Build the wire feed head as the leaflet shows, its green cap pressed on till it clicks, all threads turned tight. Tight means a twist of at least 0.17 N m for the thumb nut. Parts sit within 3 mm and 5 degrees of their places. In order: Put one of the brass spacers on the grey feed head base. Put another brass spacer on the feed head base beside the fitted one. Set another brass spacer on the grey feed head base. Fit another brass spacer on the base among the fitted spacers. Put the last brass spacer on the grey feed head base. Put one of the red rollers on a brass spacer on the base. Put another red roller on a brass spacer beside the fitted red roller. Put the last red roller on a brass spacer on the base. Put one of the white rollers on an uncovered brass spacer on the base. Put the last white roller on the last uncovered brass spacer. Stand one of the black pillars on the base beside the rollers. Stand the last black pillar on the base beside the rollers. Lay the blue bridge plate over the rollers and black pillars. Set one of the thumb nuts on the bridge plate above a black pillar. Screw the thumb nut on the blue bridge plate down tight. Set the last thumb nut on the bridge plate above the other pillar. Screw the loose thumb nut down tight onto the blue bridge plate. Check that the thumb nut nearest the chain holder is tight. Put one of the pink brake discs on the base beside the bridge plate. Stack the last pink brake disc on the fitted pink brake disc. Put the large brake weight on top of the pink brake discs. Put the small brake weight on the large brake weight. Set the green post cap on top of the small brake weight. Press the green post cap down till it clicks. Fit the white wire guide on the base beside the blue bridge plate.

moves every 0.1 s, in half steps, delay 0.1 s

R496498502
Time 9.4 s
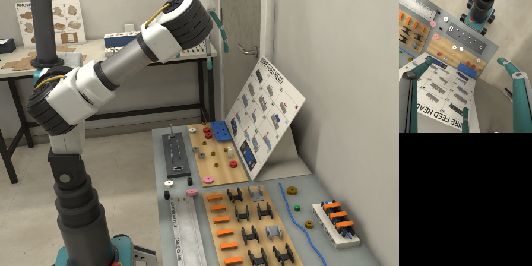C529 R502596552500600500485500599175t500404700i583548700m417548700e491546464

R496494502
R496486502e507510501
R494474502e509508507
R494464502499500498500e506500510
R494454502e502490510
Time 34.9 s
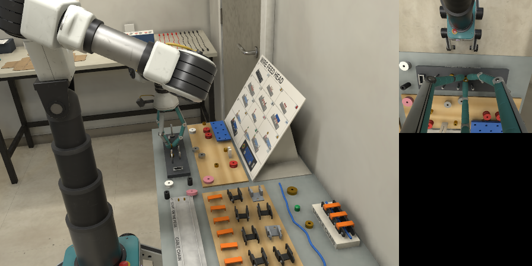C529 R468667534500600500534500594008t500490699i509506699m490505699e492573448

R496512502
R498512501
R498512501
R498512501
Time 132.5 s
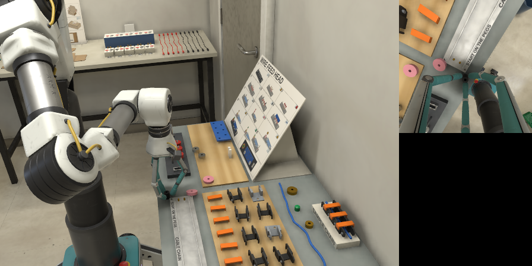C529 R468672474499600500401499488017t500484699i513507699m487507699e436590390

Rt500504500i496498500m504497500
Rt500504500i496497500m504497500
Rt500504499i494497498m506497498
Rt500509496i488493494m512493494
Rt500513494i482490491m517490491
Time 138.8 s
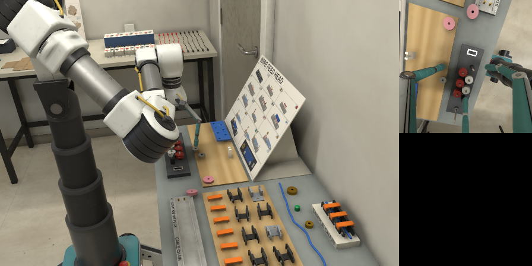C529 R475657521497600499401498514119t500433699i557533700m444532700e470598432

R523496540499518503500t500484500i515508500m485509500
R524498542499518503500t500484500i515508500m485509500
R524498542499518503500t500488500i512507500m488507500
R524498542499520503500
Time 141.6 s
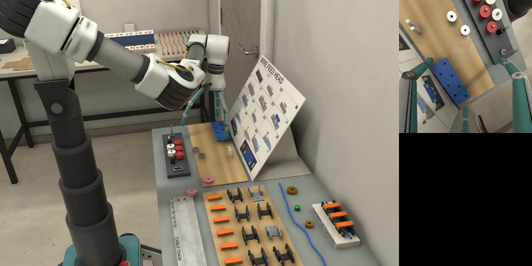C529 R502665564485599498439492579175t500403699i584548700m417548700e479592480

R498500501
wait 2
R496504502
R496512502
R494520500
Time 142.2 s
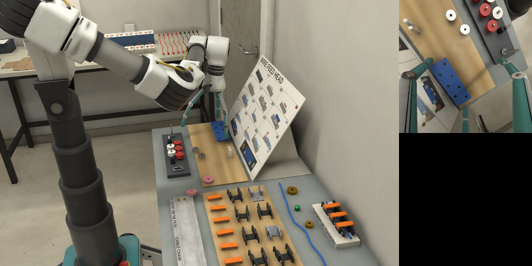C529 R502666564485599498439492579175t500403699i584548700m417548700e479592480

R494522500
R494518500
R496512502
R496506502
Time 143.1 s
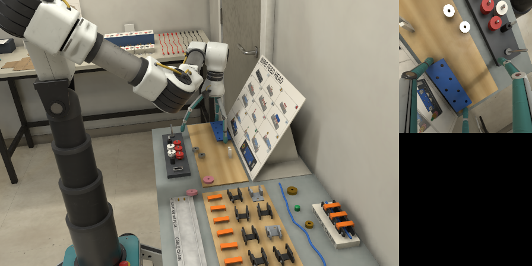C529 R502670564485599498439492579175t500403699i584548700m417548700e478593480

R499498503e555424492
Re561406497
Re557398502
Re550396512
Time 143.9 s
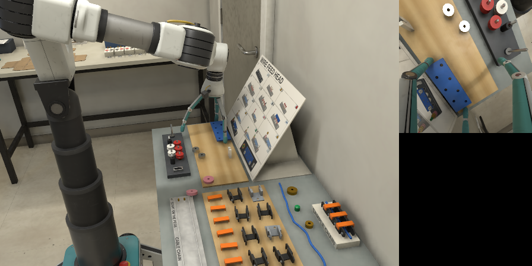C529 R501671564485599498439493579175t500403699i584548700m417548700e494564483

Re503402561
Re493404568
Re484410571
Re477424574
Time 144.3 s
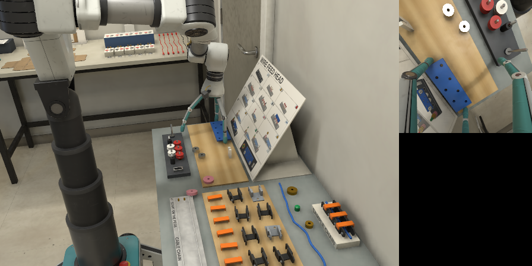C529 R501671564485599498439492579175t500403699i584548700m417548700e495541496

Re470436575
Re465446577
R498498501e461454568
Re471472546
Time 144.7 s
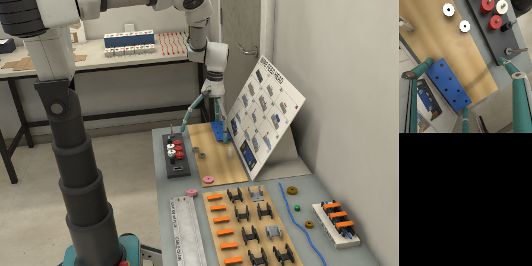C529 R501671564485599498439492579175t500403699i584548700m417548700e489530509

hold
hold
hold
hold
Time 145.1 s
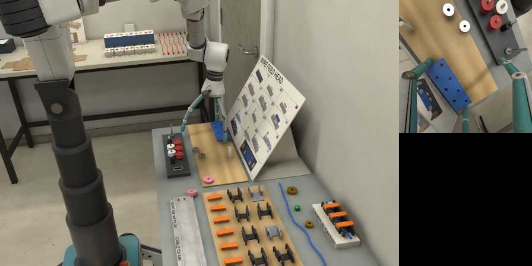C529 R502671564485599498439492579175t500403699i584548700m417548700e487528512

hold
Rt500506500i495497500m505497500
Rt500512500i490494500m510494500
Rt500511500i491494500m509494500
Rt500502502i499499502m503497502
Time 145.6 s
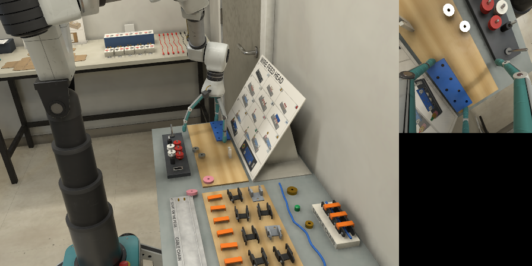C529 R502671564485599498439492579164t500411698i574543700m422547698e487529512

Rt500505504i495497504m510490506
Rt500512505i486492505m518486507
R494486496
R490466491t500514503i490495502e512478478
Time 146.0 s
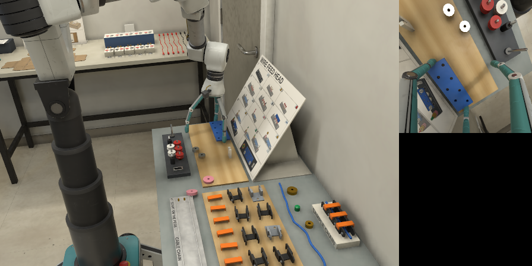C529 R502670564485599498439492579157t500410701i565537704m425547701e487528512

R473450476i496498500m513484503e521458457
R445446451m512482503e527444439
R418454428m512481504e528440426
R403464417e528450420
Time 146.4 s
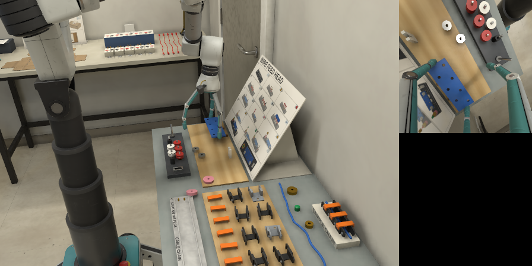C529 R496663559485599497439493579151t500411701i559534705m425548701e489521506

R397474412e527466418
R394478411e527482413
R394480411499500503500e531500401
R395482413m513481504e534526389
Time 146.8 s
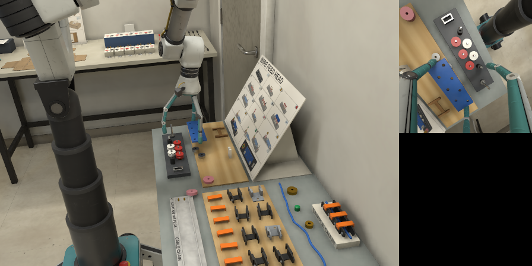C529 R476658541485599497439493579151t500411701i559534705m424548701e495513488

R406488424e532546389
R426494440e525554408
R452500461e517550430
R473504481e510544455
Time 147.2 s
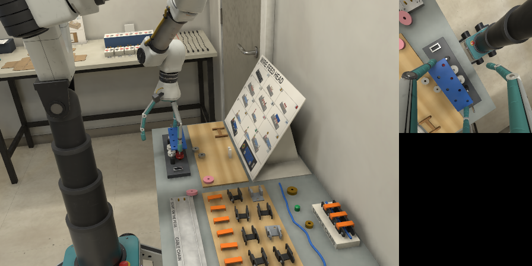C529 R462657529484599498439492579152t500411701i559534705m424547701e500521471

R489508494e507534469
R496506502e504528479
R499504503e504528477
Re503528475
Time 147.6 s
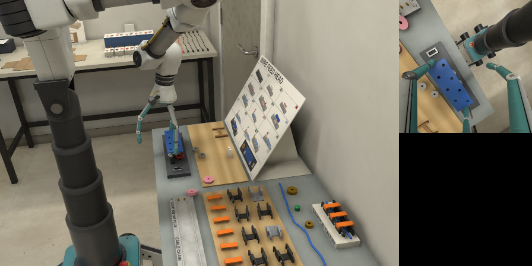C529 R461658528484599497439492579152t500411701i559534705m424547701e500525468

hold
Rt501513502m513480504
hold
hold
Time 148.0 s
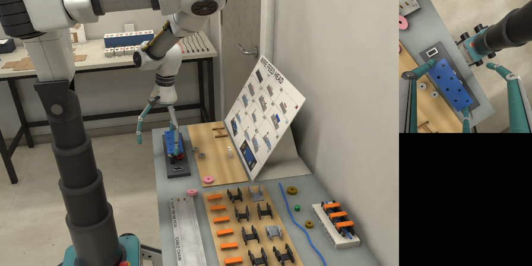C529 R461658528484599497439492579152t500411700i559534705m423546701e501529465

hold
hold
R500498500501500497500e500512485
R502498499502500495500e504518479
R500502500e501526476
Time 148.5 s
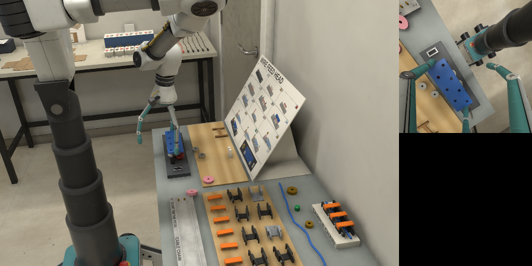C529 R461659528485599498439493579152t500411700i559534705m423546701e501530463

R498506501e501528480
R499508503e500534478
R499510503e500532478
R498510501e499532481
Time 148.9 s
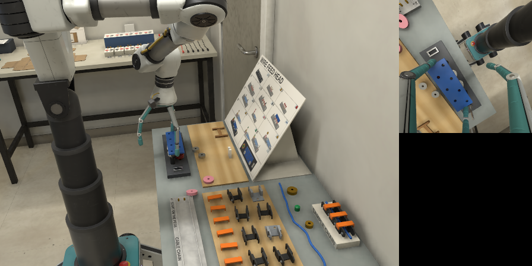C529 R462660528486599498439493579152t500411700i559534705m423546701e501536460

R498510501e498532484
R498508501
R498510501
R498510501
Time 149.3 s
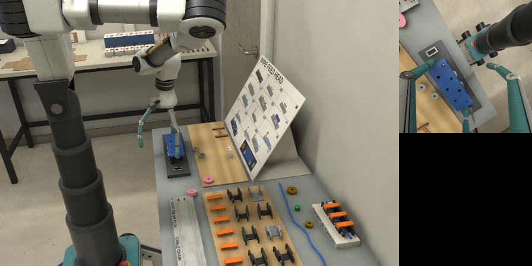C529 R462662528486599498439493579152t500411700i559534705m423546701e501540458

R499510503
R497510503e498520494
R497510503e497524488
Re497520488
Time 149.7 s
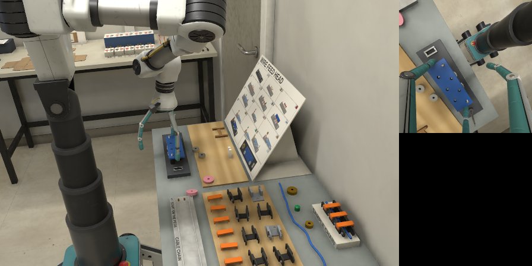C529 R462664528486599498439493579152t500411700i559534705m423546701e500543458

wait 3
Rt500507502m507491503
Rt500501500m499500500
R498498501500502500500t500499500i501501500m499500500
Rt500498500i502501500m499500500
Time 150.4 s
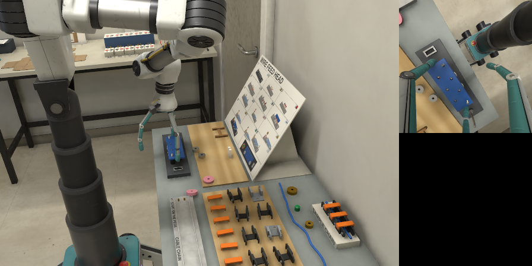C529 R462665528486599498439493579154t500410699i559534705m422547700e500544457

Rt500498500i503502500m498500500
R498494501t500498500i503502500
R498484501t500496500i513507499m498500500
R498472501i516509497m498500500
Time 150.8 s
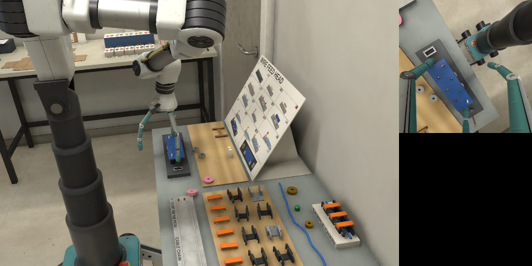C529 R462664528486599498439493579160t500407699i562536705m419548700e500544457

R501464502i516509496
R503460501i510506496m498500499
R503470501
Ri503502498
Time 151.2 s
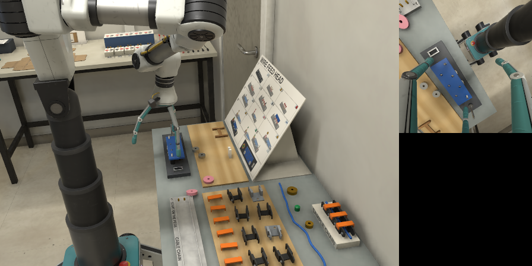C529 R462658528486599499439493579175t500404699i582547700m417548700e501540455

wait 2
Ri501500500
Rt500503500i498498500m503498500
R498496501t500509500i492496500m508495500
R498492501t500512500i490494500m511494500
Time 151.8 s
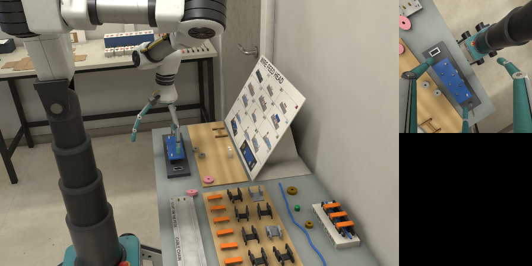C529 R462657528486599498439493579175t500406700i581547700m419547699e501539455

R498488501t500512500i490495500m511494500
R496488502t500512500i490494500m510494500
R499488503499498498500t500512500i490494500m510494500
R503490501t500512500i490494500m510494500
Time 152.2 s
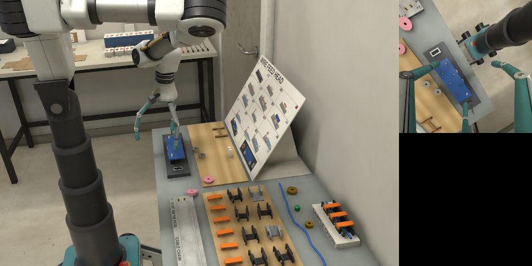C529 R462656528486599498439493579142t500423700i567539700m433538699e501538455

R507492501499496498500t500512500i490494500m511494500
R511494500t500512500i490494500m511494500
R515496500501494497500t500512500i490494500m511494500
R517496499501494497500t500512500i490494500m511494500
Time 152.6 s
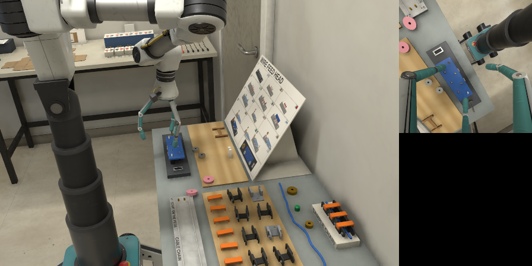C529 R464655528487599498438493578110t500439700i554531700m447531699e501537455

R521498498501492497500t500512500i490494500m511494500
R525500498501492497500t500512500i490494500m510494500
R527502498501490497500t500512500i490494500m510494500
R529504497501490497500t500512500i490494500m510494500
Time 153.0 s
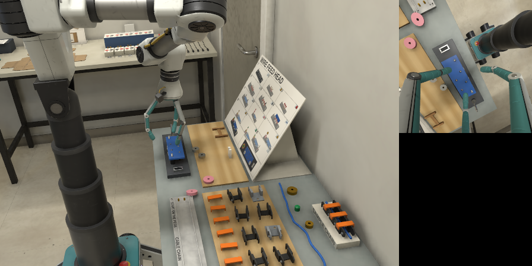C529 R469655527489599498433494574076t500457700i540523700m462522699e501535453

R529504497501490497500t500512500i489494500m510494500
R529504497500490496500t500512500i489494500m510494500
R528504499502490495500t500511500i489494500m510494500
R528504499502490495500t500506500i495497500m504497500
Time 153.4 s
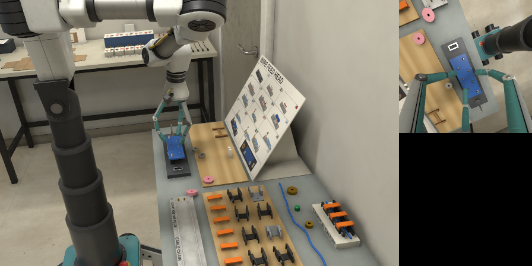C529 R474656526490600498429494570049t500471700i528516700m473516699e501535452

R530504499501490497500t500503500i495497500m504498500e500488494
R529504497501490497500t500503499i496498499m503498499
R530504499500490496500t500508498i491495498m509495498
R527504498500492496500t500501500i498499500m501499500
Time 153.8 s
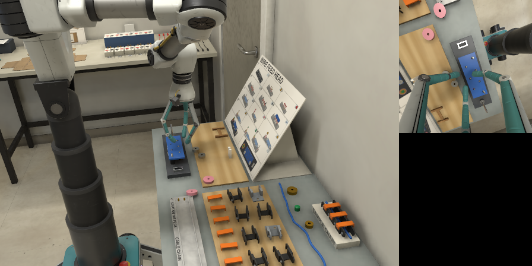C529 R480657526492600499425495566035t500477699i521512699m479512699e500533452

R528504499500490496500t500497501i501501501m499501501e499506492
R527506498500490496500i503502501e498514486
R530508499500490496500e497524477
R529510497500490496500e497524477
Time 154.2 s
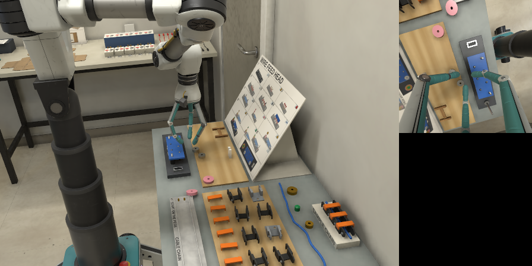C529 R485658525495600499421497561034t500476700i520512700m480512699e500534451

R527510498500490496500
R525512498501490497500
R523514499501492497500
R521516498500492496500
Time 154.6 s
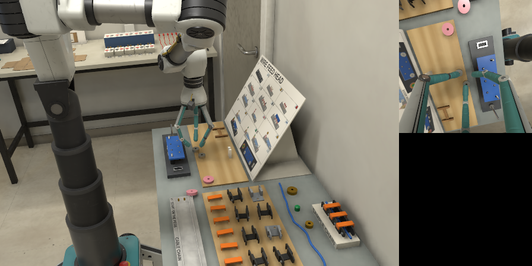C529 R491660524497600499417498556035t500476700i521512699m480512699e500537449

R516518498500492496500
R511518500500492496500e497522488
R507516501501492497500e496530484
R504516500501494497500e494536481
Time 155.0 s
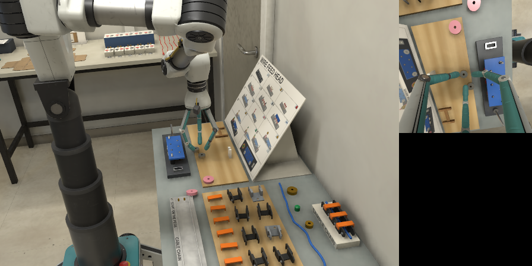C529 R494664524499600499414499552035t500476700i521512699m480512699e500539449

R504514500501496497500
R501512502499496498500
R501508502
R499506503
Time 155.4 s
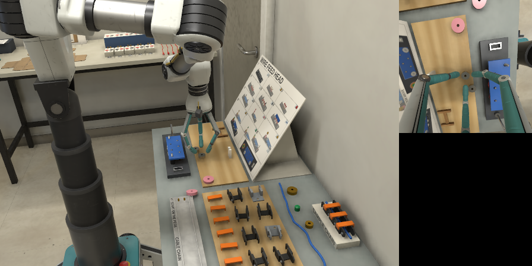C529 R495666524500600500413500549035t500476700i521512699m480512699e499544447

hold
R498500501
hold
hold
R498506501
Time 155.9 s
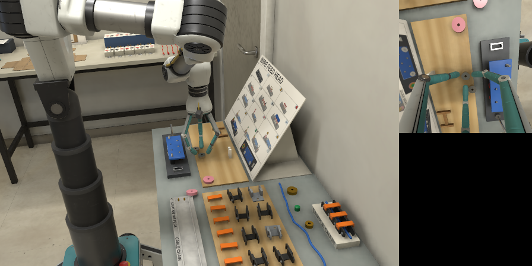C529 R495667524500600499413500549035t500476700i521512699m480512699e499545447

R496514502
R496522502
R498524501
R498522501
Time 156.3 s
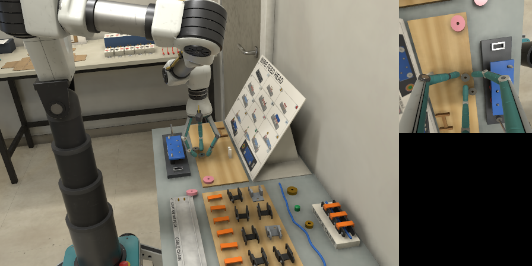C529 R495670524500600499413500549035t500476700i521512699m480512699e499546448

R498516501
R499508503
hold
hold
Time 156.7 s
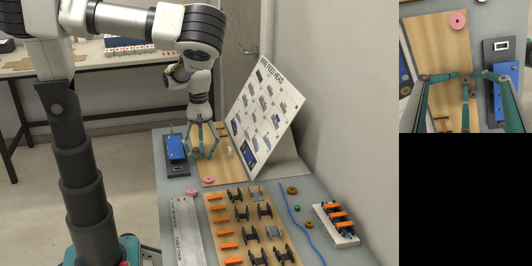C529 R495673524500600499413500549035t500476700i521512699m480512699e499549448

R496498502
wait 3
Rt500505500i496497500m504497500
hold
Rt500505500i496497500m504497500
Rt500505500i496498500m504498500
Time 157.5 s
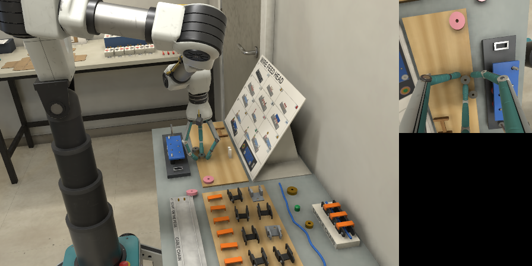C529 R495673524500600499413500549027t500480700i518510699m483510699e499549448

Rt500505500i496498500m504498500
Rt500505500i496498500m505498500
Rt500504498i495497498m505497498
Rt500509496i488493495m512493495
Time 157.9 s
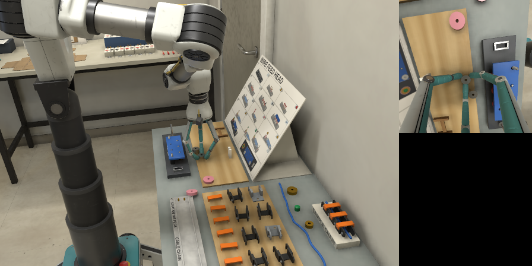C529 R495673524500600499413500549021t500484700i515509700m485509700e499549448

Rt500515494i480488491m520488491
Rt500516494i479488491m521488491
R496488502500496500500
R496472502500488500500t500515495i479487491m520489492
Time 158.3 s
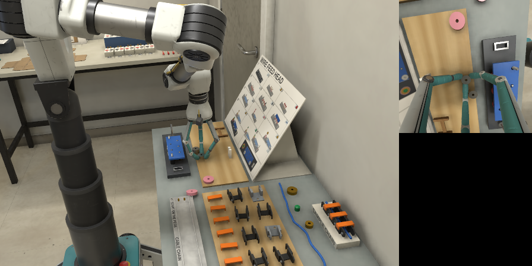C529 R495673524500600499413500549018t500486698i514509699m486507699e499549448

R490458497500478500500
R481452495500468500500
R469454489500460500500e497484471
R462458485500458500500e495492466
